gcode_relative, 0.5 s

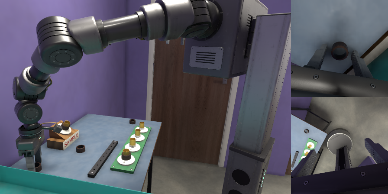R 453 -239 485, 0 0 -100, -26 -97 0, 110. L 438 621 19, 0 0 -100, -81 59 1, 56. Camera -242 795 453, 65 -72 -26, -74 -68 4

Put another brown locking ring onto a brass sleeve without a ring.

T2 G91 G1 X-0.1 Y-0.3 Z0.0 A-0.1 B0.1 C0.0 S0.6
